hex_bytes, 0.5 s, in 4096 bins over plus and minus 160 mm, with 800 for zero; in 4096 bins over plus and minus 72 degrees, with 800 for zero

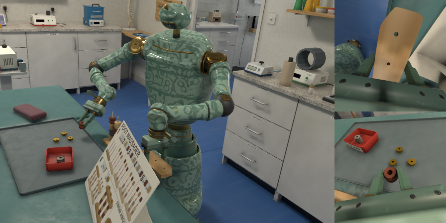R -372 686 1476, -48 57 -67, -82 -2 57, 32. L 5 673 1121, 0 100 0, -83 0 -55, 68. Base. Camera 1463, 3 37 93, 100 -8 0

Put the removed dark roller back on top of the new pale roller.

B543535FC8528037D6C2C8008008008008008006D6800800800
